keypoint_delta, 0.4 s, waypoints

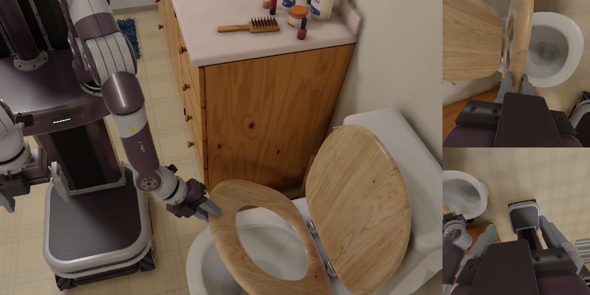R -357 657 410, 0 100 0, -97 0 -24, 94. L -18 895 513, 66 75 -3, -75 65 -15, 21. Camera 1604, 0 77 64, 100 -1 0

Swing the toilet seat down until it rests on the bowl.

R500501499500499501500499501 L450587486489509501512489501
